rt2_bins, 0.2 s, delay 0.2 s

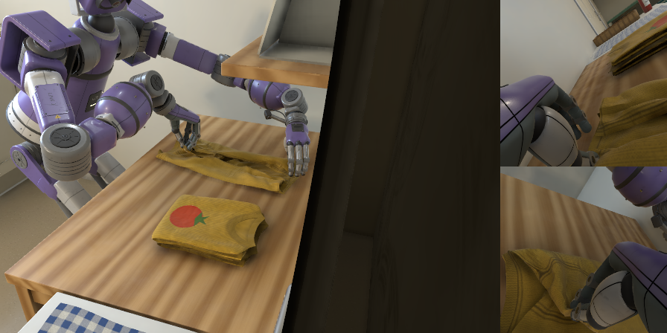R 360 2 57, 0 0 -100, 57 82 0, 0, tips 16 41 125, 22 49 125, 8 49 125, -13 47 122. L 681 36 26, 16 -37 -91, -37 84 -41, 24, tips 15 -27 124, 21 -66 125, 4 -66 125, -13 -67 121. Base. Camera 940 -932 592, -32 81 -49, 92 39 3

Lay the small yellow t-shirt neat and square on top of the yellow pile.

0 128 128 124 131 125 125 255 128 128 128 128 128 128 128 128 128 128 128 128 128 128 128 128 128 128 187 128 128 128 128 128 128 128 128 128 128 128 128 128 128 128
